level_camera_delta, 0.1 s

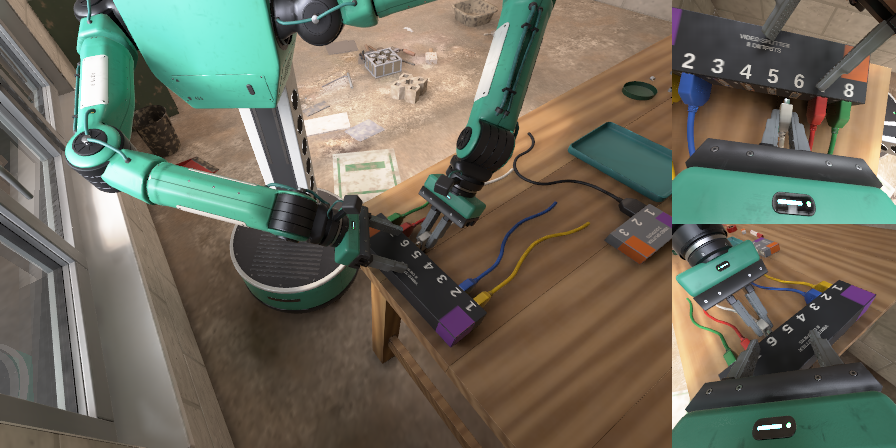R 67 543 362, 86 51 -2, -2 0 -100, 74. L 134 576 403, -41 86 -29, -57 1 82, 14. Camera 603, -7 78 62, 100 9 0

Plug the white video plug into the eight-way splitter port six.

R500520499500500505500 L494502506501500500486
